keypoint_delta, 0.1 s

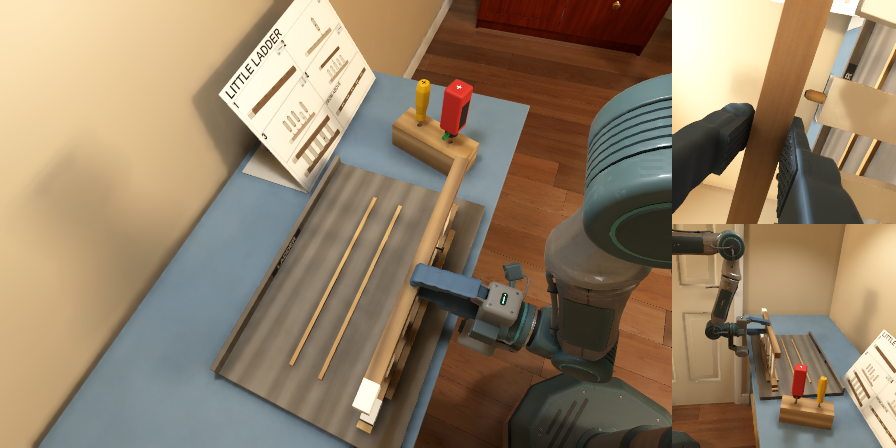R 57 627 261, -90 1 44, 1 100 0, 25. Base. Camera 800, -10 85 52, 99 11 0

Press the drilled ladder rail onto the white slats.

R501505501499510499499488499
